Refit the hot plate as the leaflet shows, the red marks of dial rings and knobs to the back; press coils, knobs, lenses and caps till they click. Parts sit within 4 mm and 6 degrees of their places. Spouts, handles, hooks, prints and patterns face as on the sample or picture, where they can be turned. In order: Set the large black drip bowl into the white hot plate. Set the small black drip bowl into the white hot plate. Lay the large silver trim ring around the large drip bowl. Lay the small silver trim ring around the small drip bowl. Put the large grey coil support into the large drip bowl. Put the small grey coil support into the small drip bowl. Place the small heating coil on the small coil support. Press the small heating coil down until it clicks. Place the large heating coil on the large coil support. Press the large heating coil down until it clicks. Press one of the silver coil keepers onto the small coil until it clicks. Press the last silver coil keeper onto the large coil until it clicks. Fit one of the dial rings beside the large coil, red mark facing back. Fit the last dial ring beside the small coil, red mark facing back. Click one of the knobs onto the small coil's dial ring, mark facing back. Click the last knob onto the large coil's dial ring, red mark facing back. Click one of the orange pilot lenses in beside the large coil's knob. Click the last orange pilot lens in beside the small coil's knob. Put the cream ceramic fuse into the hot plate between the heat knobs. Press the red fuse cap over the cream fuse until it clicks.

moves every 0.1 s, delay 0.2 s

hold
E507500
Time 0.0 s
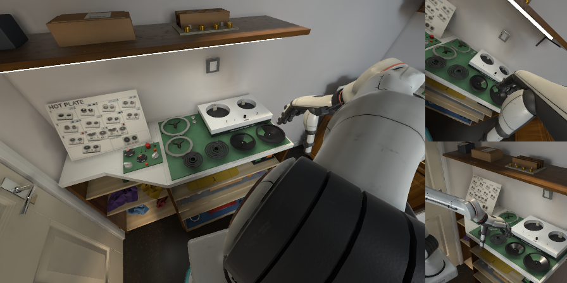C546 R576601362499600500475500597136t521485675i530648677m506649678r482650673l460647646e517529259 E485546

E522499
E535498
E533498
hold
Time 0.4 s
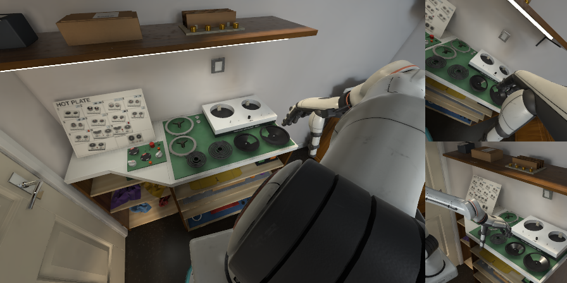C546 R582601359499600500480500598136t521485675i530648677m506649678r482650673l460647646e518529258 E488546

hold
hold
hold
hold
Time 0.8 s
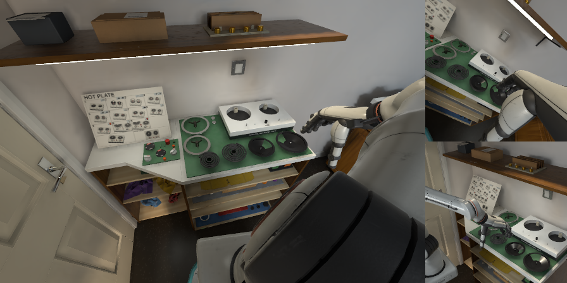C546 R593602350499600500489500599136t521485675i530648677m506649678r482650673l460647646e520529256 E493546

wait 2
R500502500
R500509500e500509500
R500517500e500518500
R499523500e500522500
R500524500e500521500
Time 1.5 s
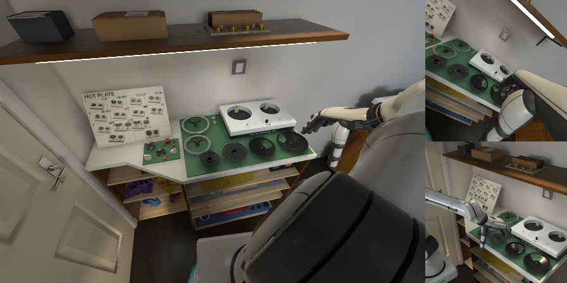C546 R593602350499600500489500599136t521485675i530648677m506649678r482650673l460647646e521529256 E493546

R500524500e500521500
R500521500e500521500
R500521500e500521500
R500518500e500521500
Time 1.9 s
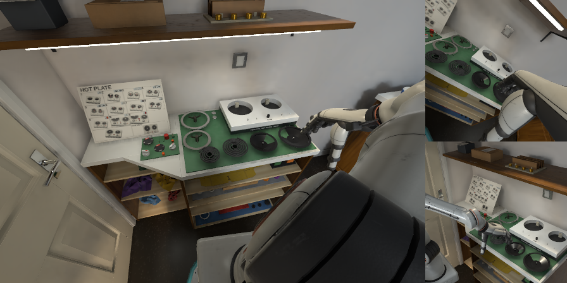C546 R593603350499600500489500599136t521485675i530648677m506649678r482650673l460647646e521528256 E493546

R500512500e499519499
hold
hold
hold
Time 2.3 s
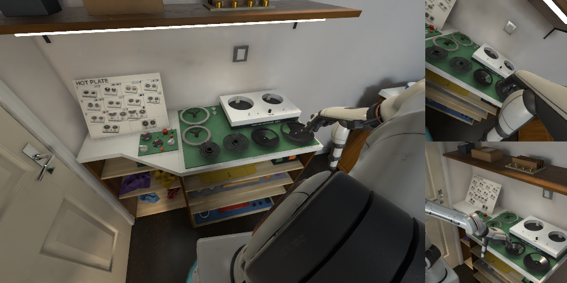C546 R593602350499600500489500599136t521485675i530648677m506649678r482650673l460647646e521529256 E493546

hold
hold
B501498501
B505491503
B511479506
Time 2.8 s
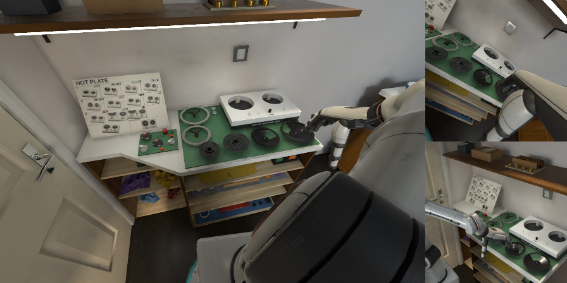C546 R593602350499600500489500599136t521485675i530648677m506649678r482650673l460647646e521529256 E493546

B518466510
B524456513
B528450515
B529447516
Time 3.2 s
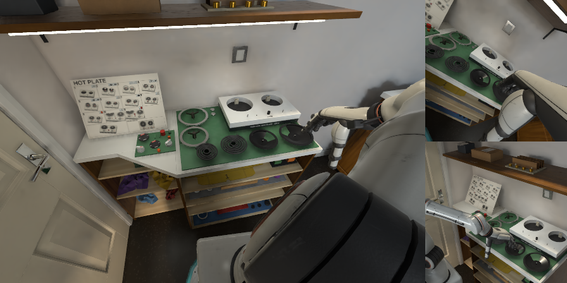C546 R594601350500600500489500599136t521484675i530648677m506649678r482650673l460647646e521529256 E493546

B529447516
B527450515
B524456513
B519465511
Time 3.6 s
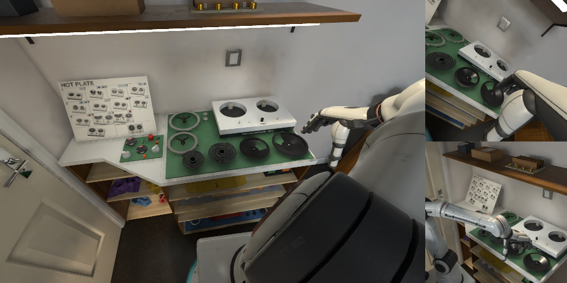C546 R593602350499600500489500599136t521484675i530648677m506649678r482650673l460647646e520529256 E493546

B513476508
B506488504
hold
R498499498
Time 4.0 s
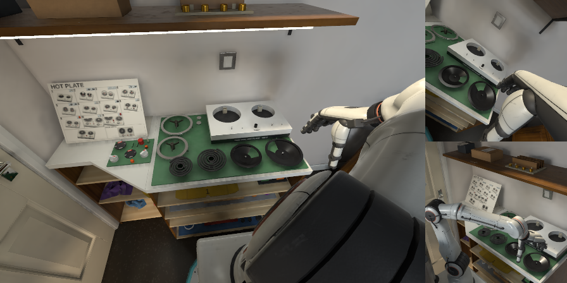C546 R593602350499600500489500599136t521484675i530648677m506649678r482650673l460647646e520529256 E493546

hold
hold
hold
Ri499500500m500496500
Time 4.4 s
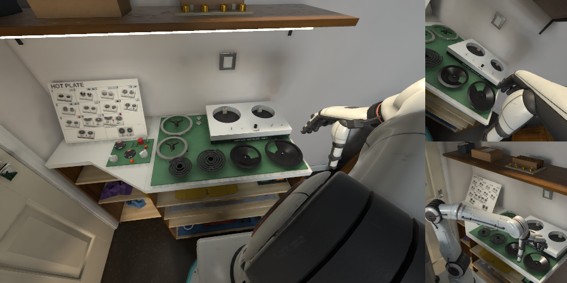C546 R593602350499600500489500599136t521484675i530648677m506649678r482650673l460647646e521529256 E493546

Ri497500500m500472496r500482502l500495503
Ri494500500m501433475r500445491l503462510
Ri493500499m502423441r502414454l509421491
Rm503448437r504431429l510417449
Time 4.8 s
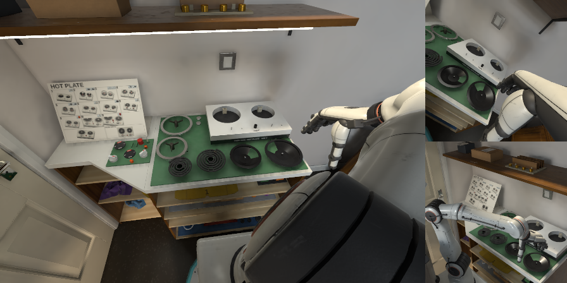C546 R593602350499600500489500599136t521485675i529648677m506640677r482645673l460646646e520529256 E493546

Rm502482457r502470439l505452434
Rr501495472l500491455
Rm500500495l499503482
Rr501500497l501501495
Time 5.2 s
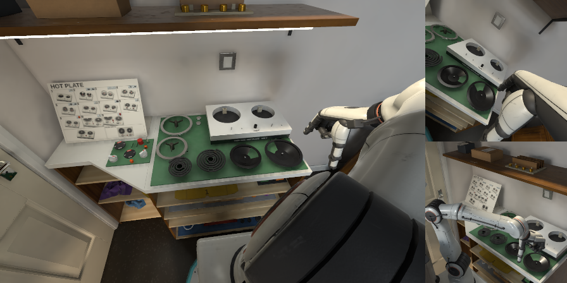C546 R593602350499600500489500599098t521484675i522644678m508563615r485557614l470555617e520529256 E493546

R500495500r501501494l502500496
R500488501500499500500t500501500i500501500l501500498
R499490505500494500500t500506501i500495500r500500497
R497499510499487500500t500511501i500490500
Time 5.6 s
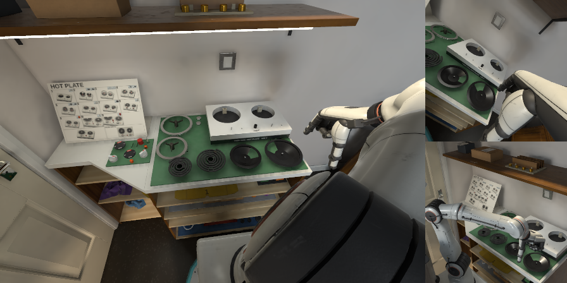C546 R593601350499600500489500599097t521484675i522643678m509562606r486557598l469555587e520529256 E493546

R497507514499483500500t500515501i500488500
R497509515500482500500t500513501i500489500
R497510514500483500500t499513500i499488500
R497511514500483500500t499512500i499489500
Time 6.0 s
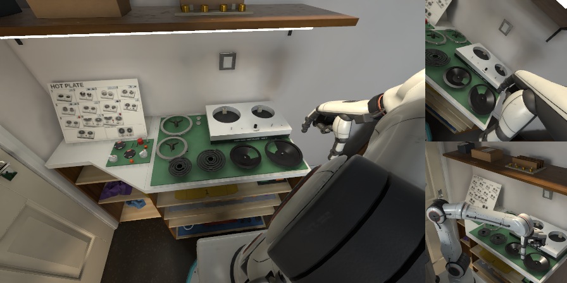C546 R592600354500600499473501596080t522496677i522633678m509562606r486557594l470555585e526528260 E493546

R497511514500483500500t500510500i500489500
R496511514500482500500t500510500i500489495
R496511513500482500500t501509499i500488489
R496511514500483500500t500509495i501488481
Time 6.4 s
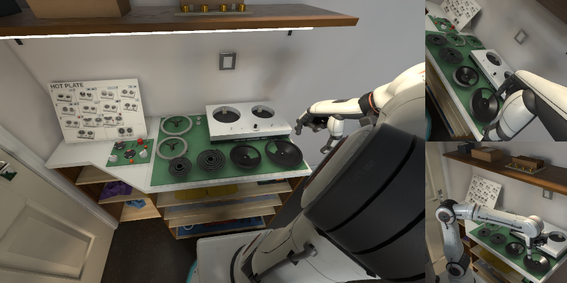C546 R591604360501600499448501586058t521511677i521618678m509562606r486557594l470555585e536528267 E493546

R497511514499483499500t500509489i502489484
R497510514499482499500t501509483i502490490
R496511514500482500500t500505489i501490497
R496511514500483500500t501505489i501490500
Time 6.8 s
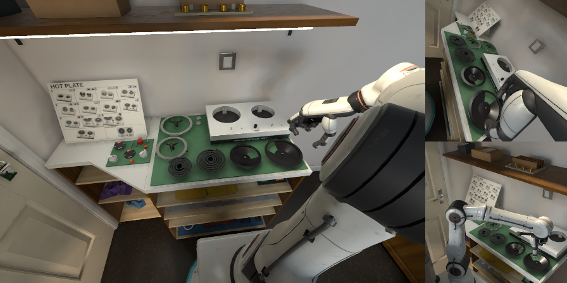C546 R590609365502600499430502571039t522522674i522602662m509562606r486557594l470555585e544529276 E493546

R497511513500483500500t501509494i501490500
R496512513500483500500t502511496i501495500
R496518513499483500500t502509499i501496500
R496524514499483500500t501506500i500498500
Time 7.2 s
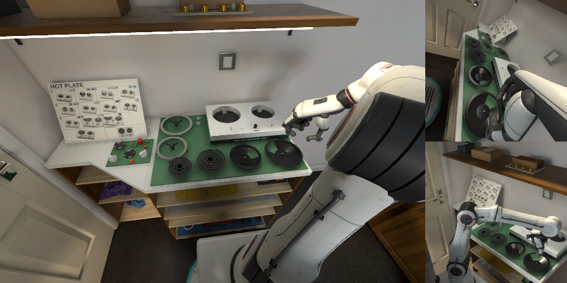C546 R588614372503600499411503546021t523533656i525589657m509562605r486557594l470555585e551531285 E493546

R497530512500485500500t500508499
R498534509500488499500t500501498i501495497m500500499r500500499l500500499
R499535505500493499500t500498500i500499500m500500501
R498533502500496500500t500502500m500500501
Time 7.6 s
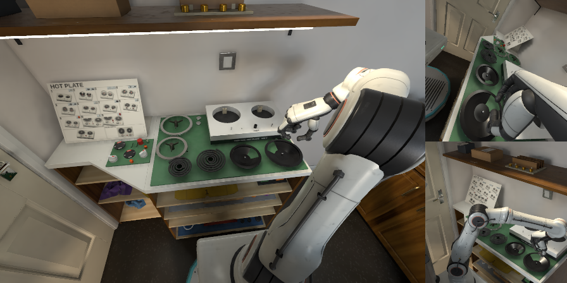C546 R587624378503600499403504523009t524544655i525586657m509562605r486557594l470555585e557536296 E493546

R499526500t500506499i500496499m500500499r500500499l501500499
R500518499t500502500i499500500m500500499r499500500l501500500
R500509499t500502501i500501500m500500501r500500501l500500501
Rt500501501m500500501r500500501l500500501
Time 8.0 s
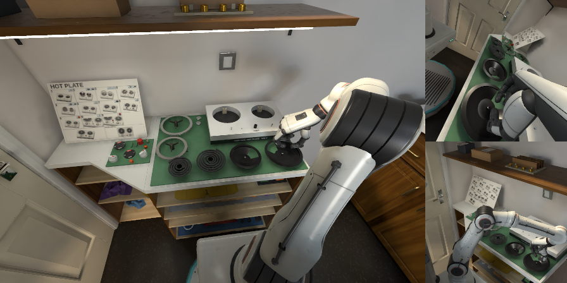C546 R587639380504600498401504515005t524546654i525584657m509562605r486557593l470556584e561539302 E493546

hold
hold
hold
hold
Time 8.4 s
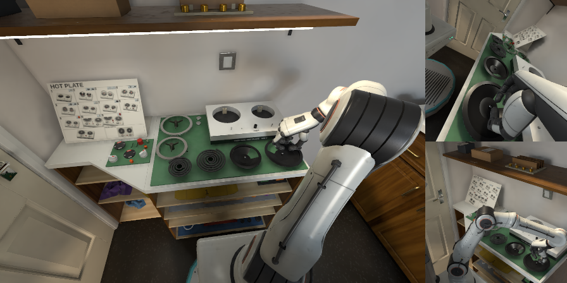C546 R587641380504600499401504515004t524548655i526585657m509562605r486557594l470556585e561540302 E493546

hold
R499498498
hold
hold
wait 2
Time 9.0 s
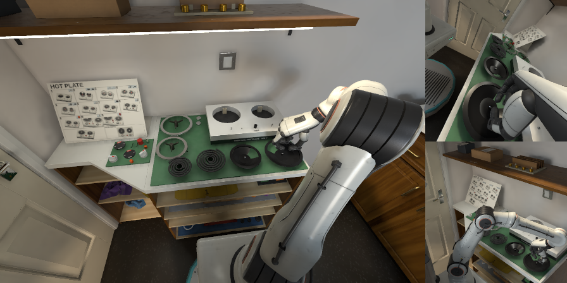C546 R587641380504600499401504515003t524548655i526585657m509562605r486557594l470556585e561539302 E493546

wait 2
R498504500
R496510500
R495513500
R496513500
R498512500500499501500
R499512500
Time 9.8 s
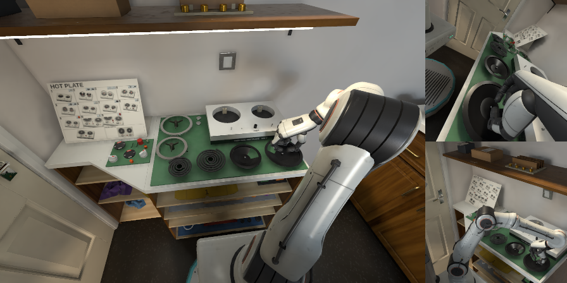C546 R586644380504600499401504515003t524548655i526585657m509562605r486557594l470556585e561540303 E493546

R499510500
R499508499
R499504499
R500501499
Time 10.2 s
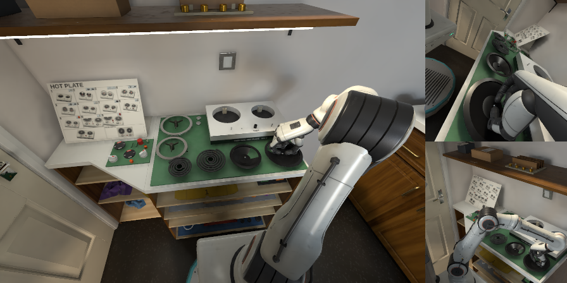C546 R585650380503600498401503514003t524548655i526585657m509562605r486557594l470556585e562541305 E493546

hold
Rt500503500i500497500
Rt500505500i500495500
Rt500505500
Rt500499500i500495500
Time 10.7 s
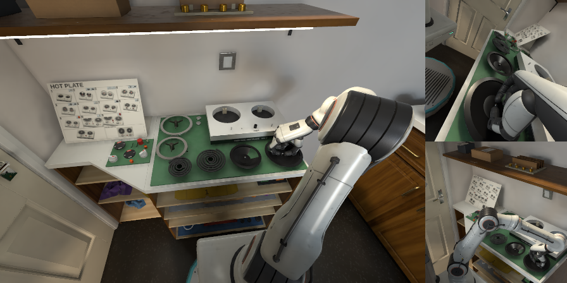C546 R585651380503600499401503514003t524548655i526585657m509562605r486557594l470556585e563542305 E493546

Ri501495500
Ri501495500
Rt500503499i500498499r500500499
Rt501508497i501496497m500500497r500501496l501501497
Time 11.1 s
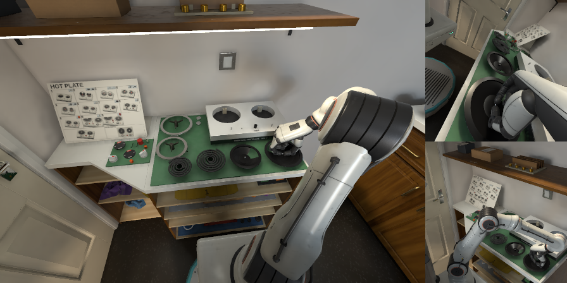C546 R585651380503600499401503515000t524551655i526579657m509561605r486557594l470556585e563542305 E493546

Rt501512495i501493495m500500495r500500496l501501496
Ri501492494r500500496
Rt501511496i501490495m500500495r500500496l501501496
Ri502490495m500500496r500500496
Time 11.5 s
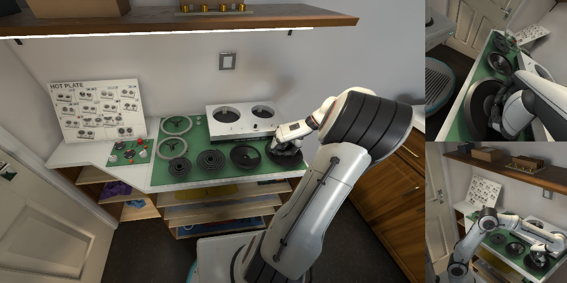C546 R585652380503600499401503514000t524553654i527577656m509561602r486557591l470556582e563542305 E493546

Rm500500496r500501496l500501497
Rm500500496r500501496l500500497
Rm500500496r499501496l500501497
R500498499m500500496r499501496l500501497
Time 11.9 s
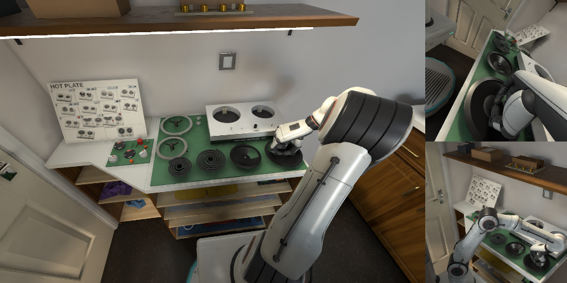C546 R585651380503600499401503514000t524554654i526577656m509562597r486557586l470557578e563542305 E493546

R500492499m500501496l500501497
R499484499r500502498
R498473500
R498465501500501500500m500502498r500502498l500501499
